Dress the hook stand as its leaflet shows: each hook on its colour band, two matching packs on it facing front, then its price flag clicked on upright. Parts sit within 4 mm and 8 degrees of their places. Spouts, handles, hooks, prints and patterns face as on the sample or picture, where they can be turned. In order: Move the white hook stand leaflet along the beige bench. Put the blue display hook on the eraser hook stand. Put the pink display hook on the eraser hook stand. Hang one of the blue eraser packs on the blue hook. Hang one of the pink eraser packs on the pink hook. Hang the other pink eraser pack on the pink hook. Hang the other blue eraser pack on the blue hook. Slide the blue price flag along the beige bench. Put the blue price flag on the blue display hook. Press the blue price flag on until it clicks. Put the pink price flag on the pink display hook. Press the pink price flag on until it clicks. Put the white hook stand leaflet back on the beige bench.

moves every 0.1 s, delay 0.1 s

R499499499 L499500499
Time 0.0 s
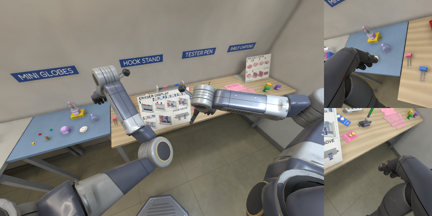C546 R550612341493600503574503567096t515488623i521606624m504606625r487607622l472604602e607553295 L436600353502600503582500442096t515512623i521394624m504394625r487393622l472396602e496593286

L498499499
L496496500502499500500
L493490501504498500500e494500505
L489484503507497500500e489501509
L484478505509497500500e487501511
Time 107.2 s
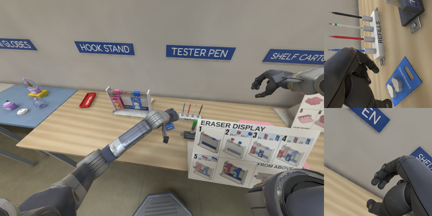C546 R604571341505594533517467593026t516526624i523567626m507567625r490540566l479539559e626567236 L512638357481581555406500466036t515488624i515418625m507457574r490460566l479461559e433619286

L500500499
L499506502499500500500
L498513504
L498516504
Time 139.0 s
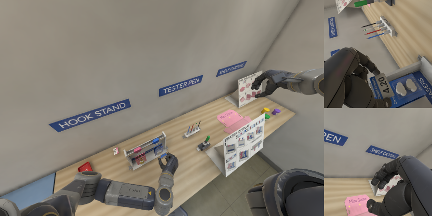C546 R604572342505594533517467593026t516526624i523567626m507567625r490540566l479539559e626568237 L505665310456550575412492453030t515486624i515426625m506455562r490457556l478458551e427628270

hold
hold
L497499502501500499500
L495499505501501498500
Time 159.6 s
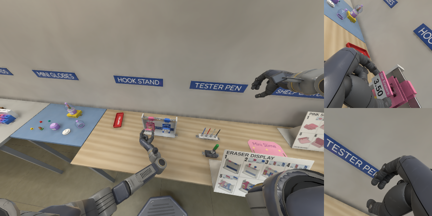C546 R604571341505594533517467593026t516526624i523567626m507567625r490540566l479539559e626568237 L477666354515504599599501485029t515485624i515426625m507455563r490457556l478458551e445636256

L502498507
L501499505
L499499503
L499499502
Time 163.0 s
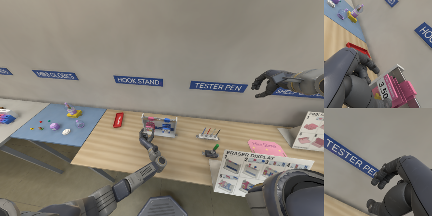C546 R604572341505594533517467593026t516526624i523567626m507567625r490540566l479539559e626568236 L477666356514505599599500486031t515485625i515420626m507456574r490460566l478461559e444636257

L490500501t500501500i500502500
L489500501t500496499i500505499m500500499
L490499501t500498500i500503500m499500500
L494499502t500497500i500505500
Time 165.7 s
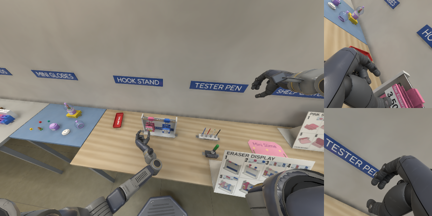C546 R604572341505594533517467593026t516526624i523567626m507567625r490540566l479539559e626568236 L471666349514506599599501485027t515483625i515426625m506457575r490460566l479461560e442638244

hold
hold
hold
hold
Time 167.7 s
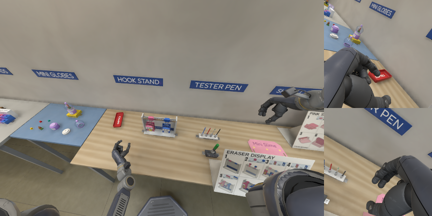C546 R626604327489598485521517596032t515523625i523571626m507570626r490540566l479539559e626572235 L436667331518530594592529473025t515481625i515426625m506457575r490460566l479461560e454631206

R525539483483500505500 L449502488493503513500
R524538483483501505500e500502513 L448501489492503513500
R523538483483501505500e500501516 L448500490492502513500
R520538483483501504500e500503519 L448502491492502513500
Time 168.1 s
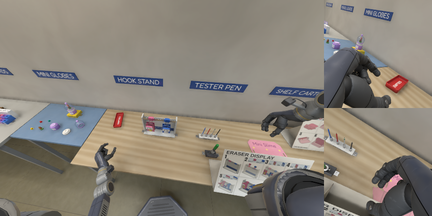C546 R637622319480589460519544588032t515523625i523571626m507570626r490540566l479539559e626575241 L414670327516544589583543464025t515481625i515426625m506457575r490460566l479461560e446630204

R515535483484501504500e500504520 L447503492492502513500
R511531483486500504500 L447501493492502513500
R504526484489500503500 L447501493491501513500
R499519486493500501500 L448501494491501512500
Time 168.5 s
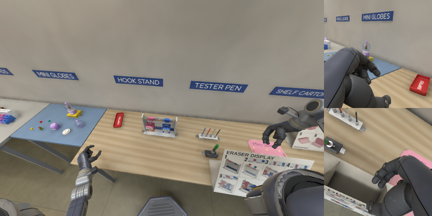C546 R641636311473577442515563576032t515523625i523571626m507570626r490540566l479539559e626577248 L391671324509557581572553455025t515481625i515426625m506457575r490460566l479461560e433629205

R498509491496500500500 L448501495492502512500
R499502496 L448501495492502513500
L448500496491501513500
L449501497491501512500
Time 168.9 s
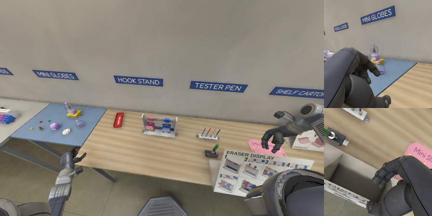C546 R641638309473574439515566574032t515523625i523571626m507570626r490540566l479539559e626578249 L368672323500569573560559445025t515481625i515426625m506457575r490460566l479461560e416625208

L449501498491501512500
L449500498490502513500
L449500498490502513500
L450500498490501512500
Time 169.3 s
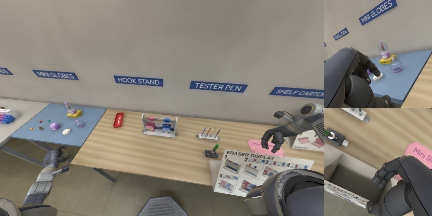C546 R641638309473575439515566574032t515523625i523571626m507570626r490540566l479539559e626578249 L348672323490577564548560436025t515481625i515426625m506457575r490460566l479461560e404619212

L455500498491501512500
L460500499492502511500
L469500499494501507500
L478499498497500504500
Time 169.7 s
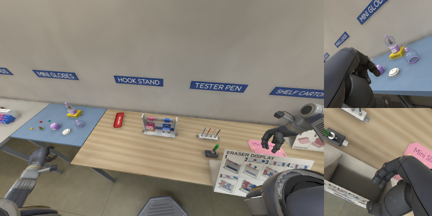C546 R642638309473575439515566574032t515523625i523571626m507570626r490540566l479539559e626578248 L329673322478581554536558427025t515481625i515426625m506457575r490460566l479461560e392612222

L488499498499500502500
hold
hold
hold
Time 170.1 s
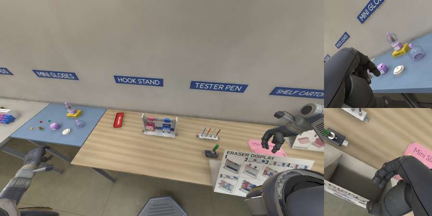C546 R642638309473575439515566574032t515523625i523571626m507570626r490540566l479539559e626578248 L324673322476582552534557426025t515481625i515426625m506457575r490460566l479461560e389609226

hold
hold
L501501499
hold
hold
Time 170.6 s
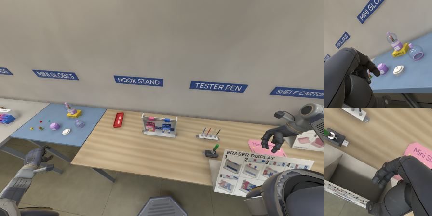C546 R642638309473575439515566574032t515523625i523571626m507570626r490540566l479539559e626578248 L325673322476582552535557426025t515481625i515426625m506457575r490460566l479461560e390610226

hold
R497506492500501500500
R495512486 L500500500
R495513484
R495513486
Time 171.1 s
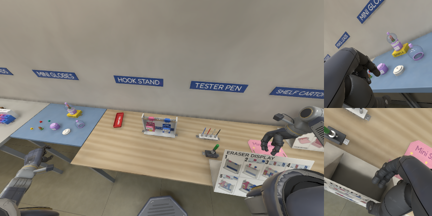C546 R640642305473575439516566574032t515523625i523571626m507570626r490540566l479539559e625581243 L325673322476582552535557426025t515481625i515426625m506457575r490460566l479461560e390610226

R496511489
R497509491t500505500i500495500m500495500
R497506494t500506500i500494500m500494500
R499503496t500506500i500494500m500494500
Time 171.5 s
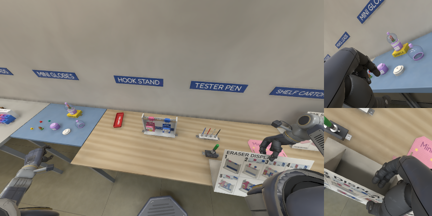C546 R638646301473575439516566574028t515525625i523568626m507568626r490540566l479539559e624583240 L325673322476582552535557426025t515481625i515426625m506457575r490460566l479461560e390610226

R500501497t500506500i500494500m500494500
Rt500505500i500494500m500494500
Rt500505500i500494500m500493500
Rt500505499i500493499m500493499
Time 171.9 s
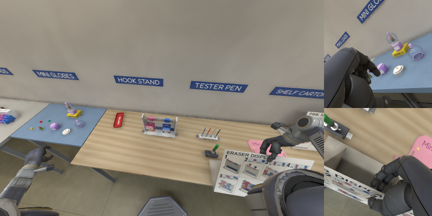C546 R638647300473575439516566574015t515531625i524562626m507561626r490540566l479539559e624584239 L325673322476582552535557426025t515481625i515426625m506457575r490460566l479461560e390610226

Rt500505499i500493499m500493499
Rt500505500i500494500m499494500
Ri500496500m499495500
Rt500505498i499498499m499496498
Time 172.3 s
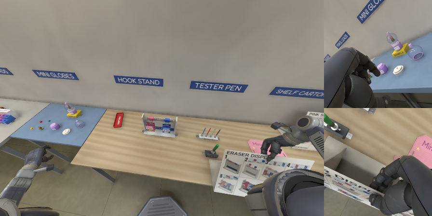C546 R638647300473575439516566574002t515537625i524553626m506553626r490540566l479539559e624584239 L325673322476582552535557426025t515481625i515426625m506457575r490460566l479461560e390610226

R500500499t502521491i498492496m499490494r500500498l500501498
Rt505534481i496485492m499484489r500500497l500500497
Rt506537479i496483491m498481488
Ri497482491m499480488r500500497l501500498
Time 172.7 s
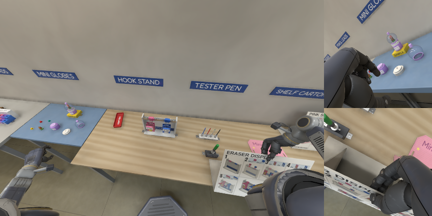C546 R638647300473575439516566574000t514539623i520552624m505553625r490540563l479539557e624584240 L325673322476582552535557426025t515481625i515426625m506457575r490460566l479461560e390610226

Rr500500497l501501498
R500499498l501501498
Rr500500497l500500498
Ri497483491l500500498
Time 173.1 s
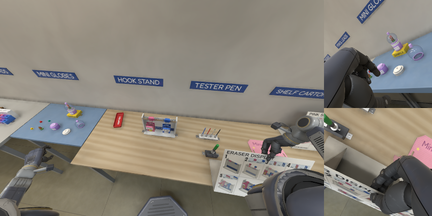C546 R638647300473575439516566574000t515539623i522551624m506552625r491540560l479540555e624584239 L325673322476582552535557426025t515481625i515426625m506457575r490460566l479461560e390610226

hold
Rt505536479r499501498l500501498
R499497498
R497493496e501495496
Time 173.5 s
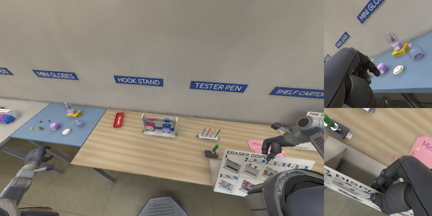C546 R638647300473575439516566574000t514540623i521551624m506552625r490541558l479541552e624584239 L325673322476582552535557426025t515481625i515426625m506457575r490460566l479461560e390610226

R490488495r500501499l500501499e502492494
R480484495500501500500
R469483497
R457485499r500501499
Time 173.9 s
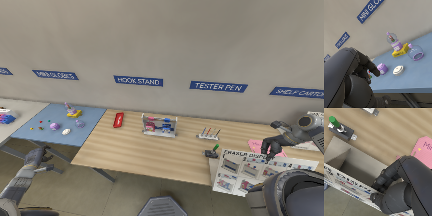C546 R630641299473575440517565574000t514539623i521551624m506552625r490542557l478542551e624582234 L325673322476582552535557426025t515481625i515426625m506457575r490460566l479461560e389610226

R450488502499501500500e499501496
R448490503e500500501
R448492504499501501500e500503506
R448494504e501503510
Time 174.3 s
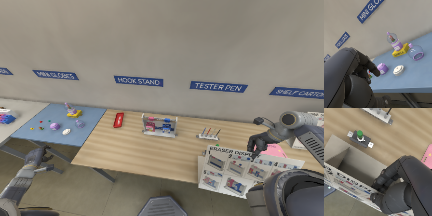C546 R607637301472575440518565574000t514539623i521551624m506552625r490542556l478542551e624583234 L325673322476582552535557426025t515481625i515426625m506457575r490460566l479461560e390610227

R449495505e501504515
R449496506e501504520 L500499498
R448497506499501501500
R448498506
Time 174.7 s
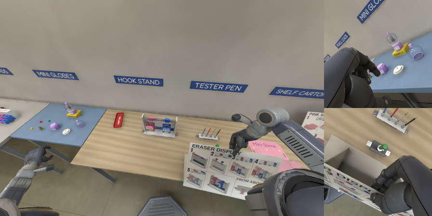C546 R587636303472575440518566573000t514539623i521551624m506552625r490542556l478542551e624584240 L325673322476582552535557426025t515481625i515426625m506457575r490460566l479461560e390610226

R449498507500501500500
R449497508500501500500e495504538
R449498508e492503542
R449499508e488505544
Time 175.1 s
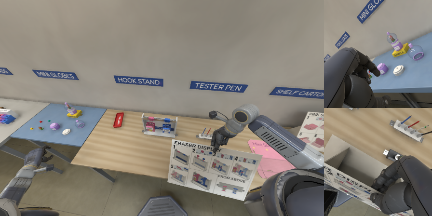C546 R562635308471575440519566573000t514539623i521551624m506552625r490542556l478542551e622587259 L325673322476582552535557426025t515481625i515426625m506457575r490460566l479461560e390610226

R449499509e484506546
R449498509t505536480i498483492m499480487r500501500e480505547
R449499509e476505546
R450499510500501501500e471503545
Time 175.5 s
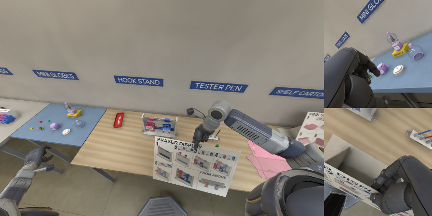C546 R539635312471575440519566573000t514539623i523551625m506552625r490543556l478542551e614590279 L325673322476582552535557426025t515481625i515426625m506457575r490460566l479461560e390610226

R450499510t504536479i497484492e468501543
R450500510e464500541
R450500511e462499538
R450499511e459498535
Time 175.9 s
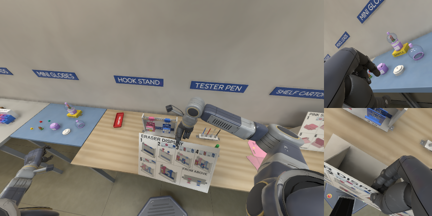C546 R519635317471575440519566573000t514539623i521552625m505552625r490543556l478542551e603590293 L325673322476582552535557426025t515481625i515426625m506457575r490460566l479461560e390610226

R451499511e456497531
R451500511e455497527
R451501512e452495524
R451500513e452495520
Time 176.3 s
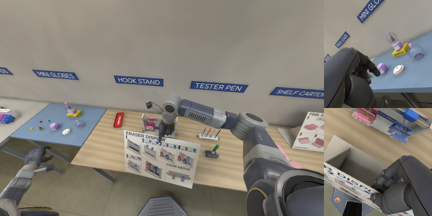C546 R494636324471575440519566573000t514540623i521552625m505552625r490543556l478542551e579588310 L325673322476582552535557426025t515481625i515426625m506457575r490460566l479461560e390610226

R452500513e451494516
R452501513500500500500e450493512
R454501514e450493508
R459502514e454493504
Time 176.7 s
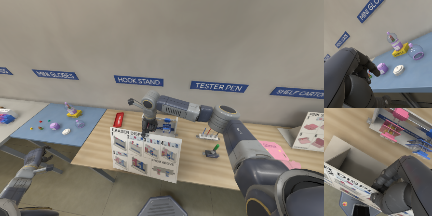C546 R472637331471575440519566573000t514540623i521552625m505552625r490543556l478542551e557585316 L325673322476582552535557426025t515481625i515426625m506457575r490460566l479461560e390610225

R468503513500500501500e462494501
R478505512
R488504508
hold
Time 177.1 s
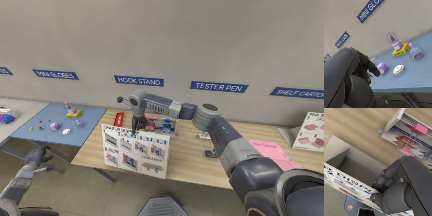C546 R461639336471574440518566573000t514539623i521552625m505552625r490543556l478542551e545584316 L325673322476582552535557426025t515481625i515426625m506457575r490460566l479461560e391610225

R501499500
hold
hold
hold
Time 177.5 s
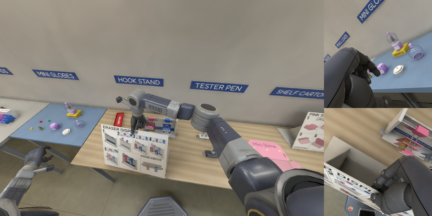C546 R461639336471575440518566573000t514539623i521552625m505552625r490543556l478542551e544584316 L325673322476582552535557426025t515481625i515426625m506457575r490460566l479461560e391610225

hold
R503498499
Rt503536480m499480487
hold
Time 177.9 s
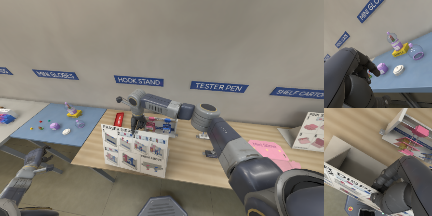C546 R461639336471575440518566573000t514539623i521552625m505552625r490543556l478542551e545584316 L325673322476582552535557426025t515481625i515426625m506457575r490460566l479461560e391610225

hold
hold
R503508504498498502500
R506516508498496504500
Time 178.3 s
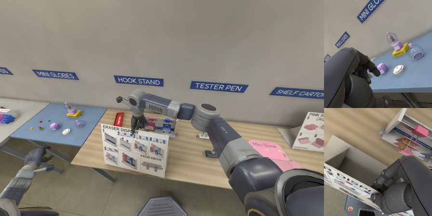C546 R461641337471574439517566573000t514539623i521551625m506552625r490543556l478542551e545585316 L325673322476582552535557426025t515481625i515426625m506457575r490460566l479461560e391610225

R505516509499497503500
R504513508
R502510504
R501507501
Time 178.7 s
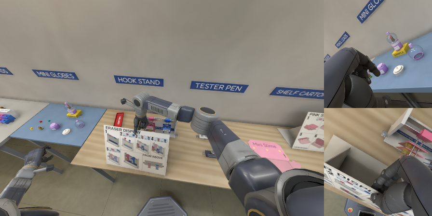C546 R463647341470573438513567573000t514539623i521551625m506552625r490543556l478542551e544588315 L325673322476582552535557426025t515481625i515426625m506457575r490460566l479461560e391610225

R501503499
hold
R502501499499500500500
hold
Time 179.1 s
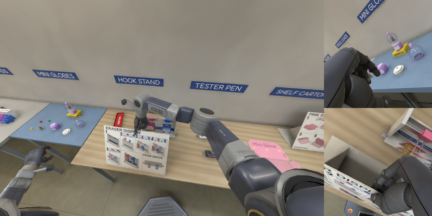C546 R462648341470572438513568573000t513539623i521551624m506552625r490543556l478542551e544588315 L325673322476582552535557426025t515481625i515426625m506457575r490460566l479461560e390610226

hold
Rt502528486i499488494m499484491
Rt500510496i500496498m500494497
Rt500499500i500501500m500501500
R502500499500500500500t500498500i500502500m500502500
Rt500498500i500504500m500504500
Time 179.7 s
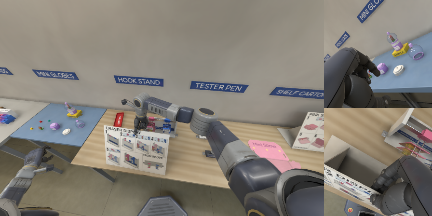C546 R463648341470572438513568572001t514536624i521552624m506553625r490543556l478542551e544588315 L325673322476582552535557426025t515481625i515426625m506457575r490460566l479461560e391610225

Rt500497499i500505500m500505500
Rt501489500i501513501m500513500r500499502l500499501
Ri502512501r500498506l500498505
Rt501494501r500499504l500499504
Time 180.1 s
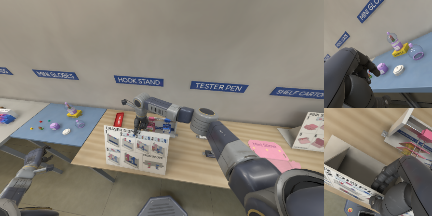C546 R463648341471572438513568572016t514530624i521561625m506561625r490542557l478541552e544588315 L325673322476582552535557426025t515481625i515426625m506457575r490460566l479461560e391610225

Rr500499503l500499503
Ri501501500m500501500r500498504l500500502
Ri501501500
hold
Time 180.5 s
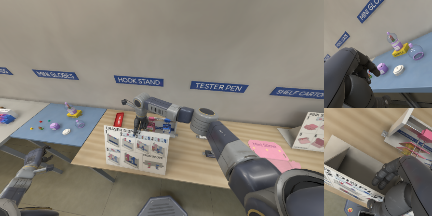C546 R463648341471572438513568572025t515526624i523567625m506567625r490539564l478540557e544588315 L325673322476582552535557426025t515481625i515426625m506457575r490460566l479461560e391610225

Rr500500502l501500502
Rr500501501
R502497501r500501501
R504493504l500500501
R506488509l500499501
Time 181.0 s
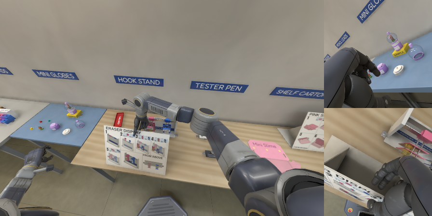C546 R463647342470572438513568572026t515526624i524567625m506567625r490540566l479540559e544588315 L325673322476582552535557426025t515481625i515426625m506457575r490460566l479461560e391610225

R508483513
R508482514
R507483512
R505490506
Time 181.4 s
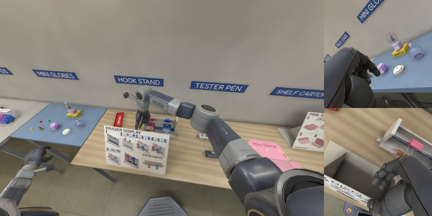C546 R466641348470572438513568572026t515526624i524567625m506567625r490540566l479539559e544585316 L325673322476582552535557426025t515481625i515426625m506457575r490460566l479461560e391610225

R502496501
hold
hold
R504492503t500495500i500504500m500505500e499492502
R506483508t500487500i500513500m500513500
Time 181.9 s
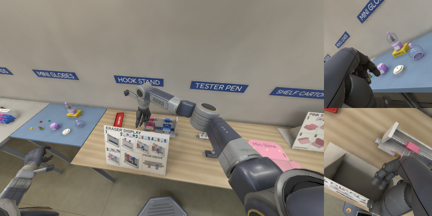C546 R466639349471572438513568572026t515526624i524567625m506567625r490540566l479539559e544583316 L325673322476582552535557426025t515481625i515426625m506457575r490460566l479461560e391610225

R508475514t500484500i500516500m500517500
R509471516
R509472515m500506500
R507477511
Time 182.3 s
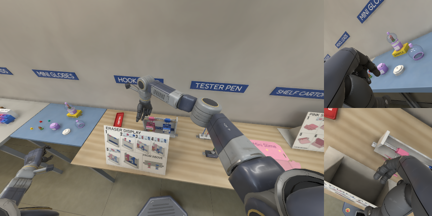C546 R469629355470572438513568572056t515512624i524582625m506583625r490540566l479539559e543577318 L325673322476582552535557426025t515481625i515426625m506457575r490460566l479461560e391610225

R504487505
R502495501
hold
hold
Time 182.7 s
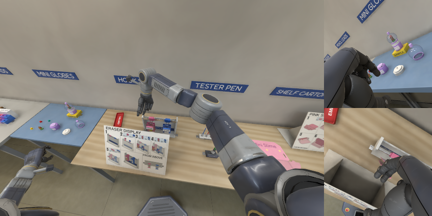C546 R471623358470572437513568572059t515510624i524584625m506584625r490540566l479539559e542573318 L325673322476582552535557426025t515481625i515426625m506457575r490460566l479461560e391610225

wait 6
R502499498
hold
hold
hold
hold
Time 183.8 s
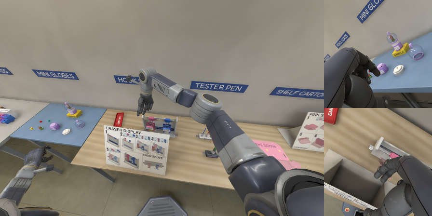C546 R471623358470572438513568572059t515510624i524584625m506584625r490540566l479539559e542573318 L325673322476582552535557426025t515481625i515426625m506457575r490460566l479461560e391610225

hold
hold
hold
hold
